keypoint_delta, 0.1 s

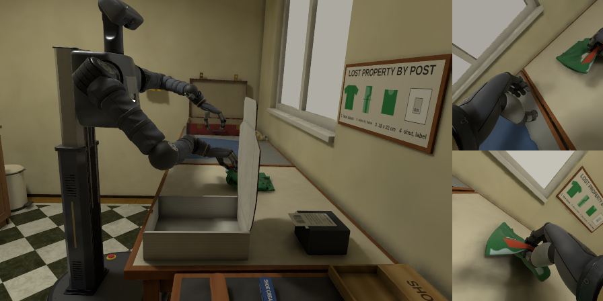R 47 374 1222, 52 85 1, 85 -52 2, 1, tips 16 43 122, 21 60 125, 3 58 125, -13 54 122, -27 56 109. L -46 240 1489, 14 99 -1, -99 14 8, 46, tips 15 -16 124, 21 -78 125, 4 -78 125, -12 -78 122, -28 -80 110. Base. Camera 442, 1 23 97, 100 -5 0

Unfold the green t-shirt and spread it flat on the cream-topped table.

R498481498504498502497503502t502523489i499483494m501492497r500500500l500500500 L500500500504499499495500500t500500500i500500500m500500500r500500500l500500500 B500500500
